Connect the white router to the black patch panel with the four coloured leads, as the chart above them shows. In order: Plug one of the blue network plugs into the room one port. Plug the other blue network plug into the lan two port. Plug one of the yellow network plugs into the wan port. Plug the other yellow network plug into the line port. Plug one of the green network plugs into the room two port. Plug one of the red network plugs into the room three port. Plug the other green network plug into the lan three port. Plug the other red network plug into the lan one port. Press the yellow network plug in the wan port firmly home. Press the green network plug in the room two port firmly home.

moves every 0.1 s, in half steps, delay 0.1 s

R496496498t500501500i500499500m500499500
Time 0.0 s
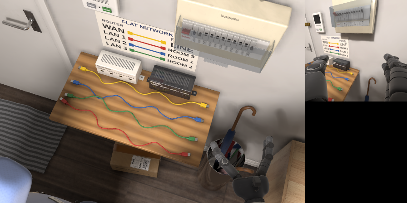C566 R567782333491508599599506508152t500408677i515590678m485590678e548669241

R493496488t500509500i500491500m500491500
R489496469t500512500i500488500m500488500
R489496469t500511499i500489499m500489499e499504475
Rt500508499i500490499m500490499e503506482
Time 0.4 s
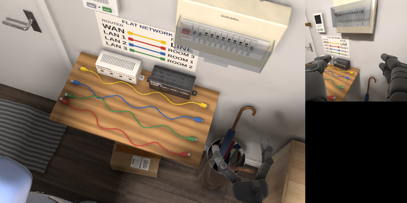C566 R565782328491508599600506508136t500420677i515578678m485578678e547669238

R496498498t500507500i500489500m500489500
Rt500506500i500488500m500488500
Rt500506500i500488500m500488500
Rt500507500i500488500m500488500
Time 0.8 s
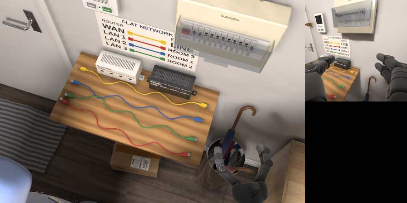C566 R565782328491508599599506508116t500427677i515566678m485566678e547669237

Rt500508500i500488500m500488500
R496496498t500508500i500488500m500488500
Rt500509500i500488500m500488500
R497492499t500509500i500488500m500488500
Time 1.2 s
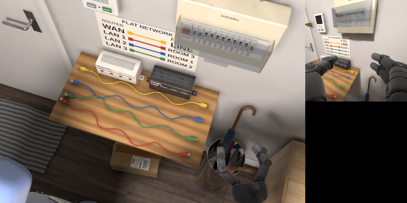C566 R565782328491508599599506508093t500436677i515552678m485552678e547669237

R497484499t500510500i500488500m500488500e506494499
R496476498t500510500i500488500m500488500e509484499
R496470498t500510500i500488500m500488500e511478498
R497464499t500512500i500488500m500488500e510474497
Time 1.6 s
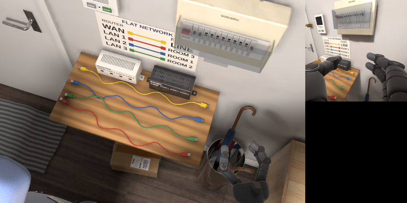C566 R565778328491508599599506508067t500448677i515537678m485537678e546666237

R497456499t500512500i500488500m500488500e505466497
R496450498t500512500i500488500m500488500e501462497
R496450498t500512500i500495500m500495500e500462496
R497452499t500512500i500495500m500495500e502464496
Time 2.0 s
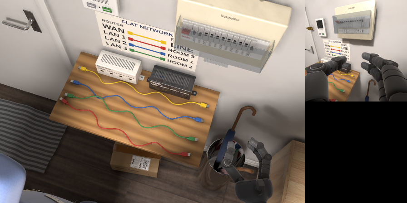C566 R565769328491508599599506508038t500463677i515523678m485523678e545657237

R497456499t500513500i500497500m500497500e507466496
R498458497t500501500i500498500m500498500e510468497
R498458497t500503499i500495499m500495499e510468497
R497456499t500506497i500493498m500493498e507466496
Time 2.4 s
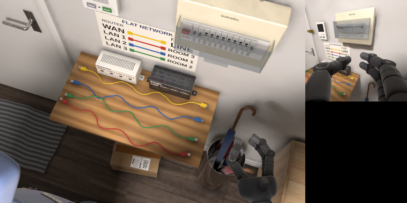C566 R565758328491508599599506508025t500473677i515520678m485520678e545646237

R496458500t500513496i500490497m500490497e508468498
R495460499t500503501i500502501m500502501e511470498
R496458498t500496502i500504501m500504501e508468498
R498458497t500497503i500506502m500506502e507466496
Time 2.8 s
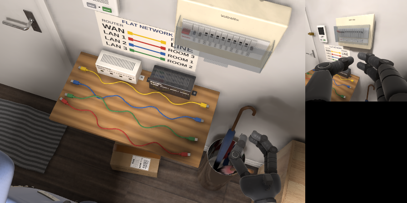C566 R565751328491508599599506508012t500481675i515515677m485515677e545639237

R496458498t500500501e509468495
R497456499e507466496
R497456499i500501500m500501500e505466497
R496458498e508468498
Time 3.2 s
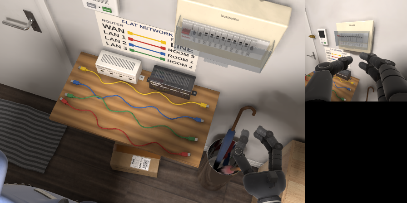C566 R565740328491508599599506508017t500479677i515519678m485519678e545628237

R496460498e510468497
R497460499e510470497
R497460499e510470497
R496458498e507466496
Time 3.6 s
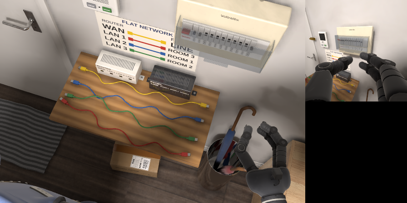C566 R565733328491508599599506508018t500479677i515519678m485519678e545622237

R496458498e508468498
R495456499e507468496
R496460498e510468497
R496460498e510468497
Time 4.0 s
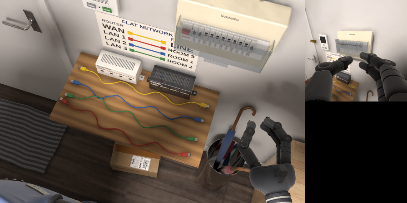C566 R565724328491508599599506508018t500479677i515519678m485519678e545613237

R497456499e507468496
R497456499e507468496
R496458498e508468498
R496460498e510470497
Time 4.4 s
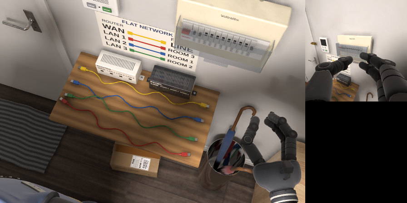C566 R565715328491508599599506508018t500479677i515519678m485519678e545602237

R496460498e510470497
R496460498e510470497
R496460498e510470497
R495464499e512472498
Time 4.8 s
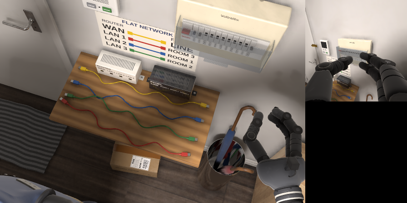C566 R565707328491508599599506508018t500479677i515519678m485519678e545596237

R495472499e520478498
R496480498e517488497
R499488498e510496497
hold
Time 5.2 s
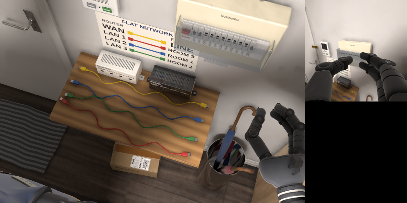C566 R565703328491509599599506508018t500479677i515519678m485519678e547590238

R495494499
hold
hold
hold
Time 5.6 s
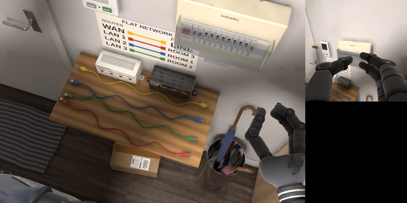C566 R565702328491508599599506508018t500479677i515519678m485519678e546589238

B499502501
B497508504
B495517508
R490492499500500500500 B491527512
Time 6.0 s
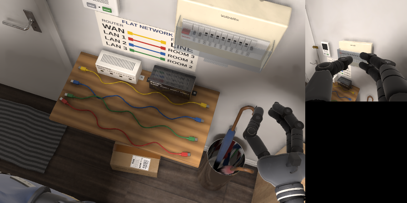C566 R561703330490508599599506510018t500479677i515519678m485519678e542589239

B488536516
B485544519
B483551522
B481556525
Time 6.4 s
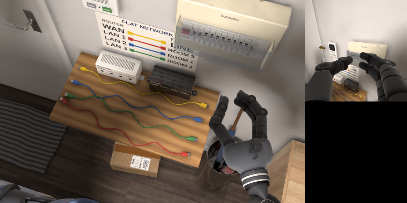C566 R540702337485508598599506515018t500479677i515519678m485519678e529588245

B479559527
B478562528
B478563529
B478563528
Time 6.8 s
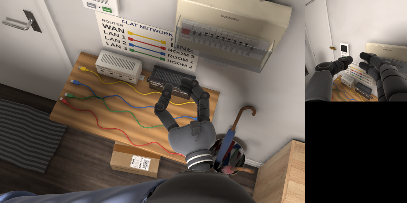C566 R500702348476508597597506524018t500479677i515519678m485519678e495589255

B479560527
B481556526
B482551523
R501500497 B485544519
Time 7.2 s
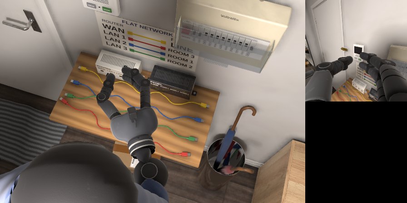C566 R469702354469508595595506531018t500479677i515519678m485519678e475589260

B488536516
B490528513
B494519508
B497508504
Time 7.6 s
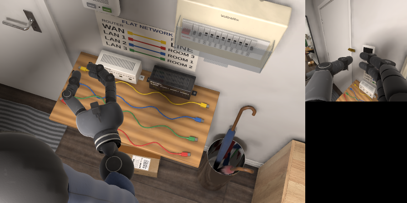C566 R450702356465508593594506535018t500479677i515519678m485519678e458590263

hold
hold
hold
hold
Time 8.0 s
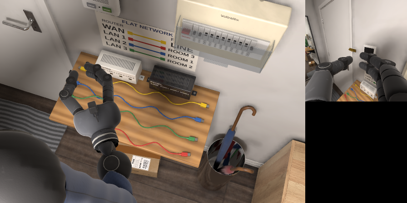C566 R449703356464508593593506535018t500479677i515519678m485519678e455590264

hold
hold
hold
hold
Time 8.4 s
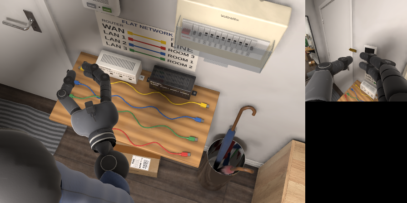C566 R448702356464508593593506535018t500479677i515519678m485519678e455589264

hold
E499500
E486498
E460493
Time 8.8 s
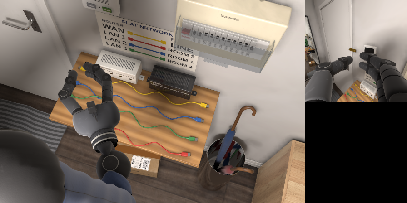C566 R449702356464508593593506535018t500479677i515519678m485519678e455589264

E432489
E416486
E423488
E449492
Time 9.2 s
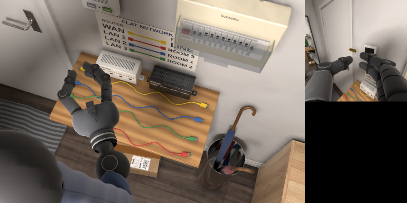C566 R448702356464508593593506535018t500479677i515519678m485519678e455589264

hold
hold
hold
hold
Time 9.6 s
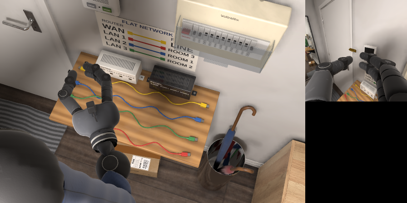C566 R448702356464508593593506535018t500479677i515519678m485519678e455589264

hold
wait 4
R496498498501500502500
R496498501500500503500
R496500501500498503500
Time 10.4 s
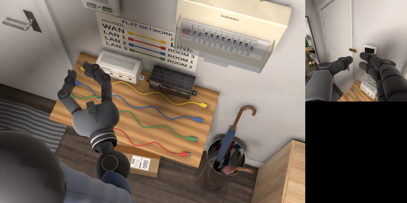C566 R448702356464508593593507535018t500479677i515519678m485519678e455590263

R496500501501498504500
R494502502501498504500
R495502504499498506500
R494500505501498507500
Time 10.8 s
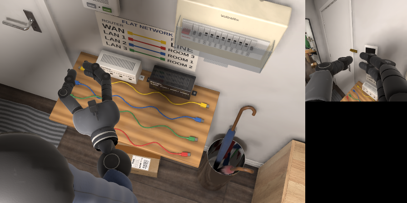C566 R448703357463507592592510537018t500479677i515519678m485519678e457591263

R494500505501498507500
R494502505501498507500
R493504508500498510500
R493504508501498512500
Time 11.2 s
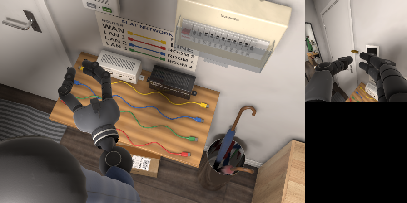C566 R447704359461504592591516538018t500479677i515519678m485519678e460594263

R493504508501496512500
R492504509501496512500
R491504512501496512500
R491504512500496513500
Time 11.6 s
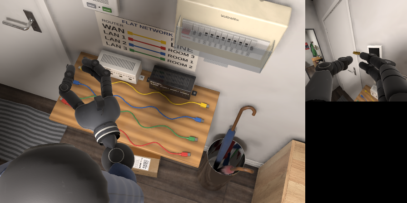C566 R446706362458499591588525541018t500479677i515519678m485519678e466601263

R491504512500496513500
R490504513501496514500
R490504513502494516500
R490504513502494516500
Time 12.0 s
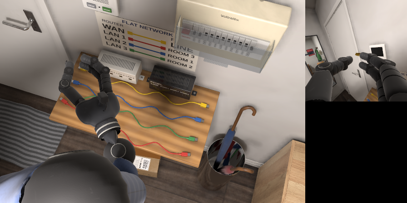C566 R445707365455495589584533544018t500479677i515519678m485519678e470605263

R491504515501496517500
R489502516501494517500
R488502517501494517500
R488502517502494519500
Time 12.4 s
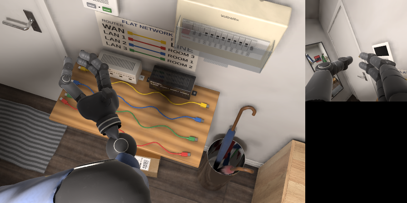C566 R443708369452488587576544548018t500479677i515519678m485519678e477613262

R489502519502494519500
R489500519502492519500
R489500519500492520500
R487500520502492522500
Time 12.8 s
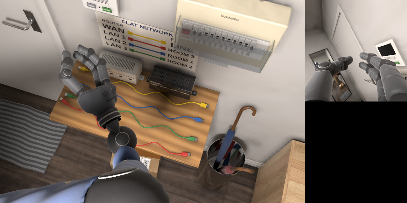C566 R441709374450480584566554552018t500479677i515519678m485519678e483624262

R488500520502492522500
R490498520502492522500e529560505
R490498520503492520500
R487496520503492520500
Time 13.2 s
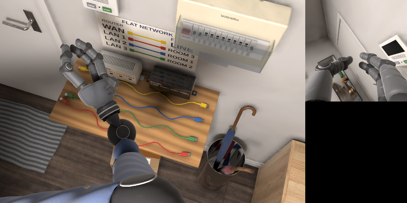C566 R439709379449470581553563557018t500479677i515519678m485519678e489635262

R489494521503490523500
R490494520503490523500
R492494519503490523500
R493490521503490523500e521568507
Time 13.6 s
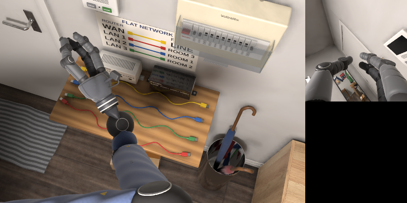C566 R438708385449458575534570562018t500479677i515519678m485519678e496653262

R492490522503490523500
R493490521503490523500
R495488519504490525500
R496488518504488525500
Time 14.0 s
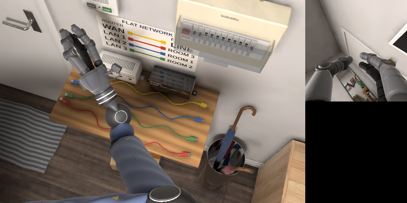C566 R437706390451449571518573566018t500479677i515519678m485519678e499664263

R499488518504488525500
R499486518504488525500
R501484517504488525500
R503484518506488524500
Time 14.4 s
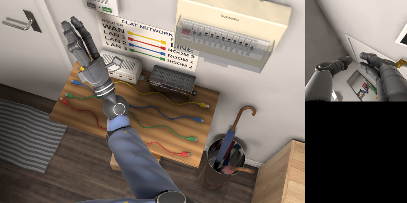C566 R437704394456437564497573569018t500479677i515519678m485519678e502682264

R505484516506488524500
R507484515504488525500
R508484514507488525500
R510484513507488525500e493590508
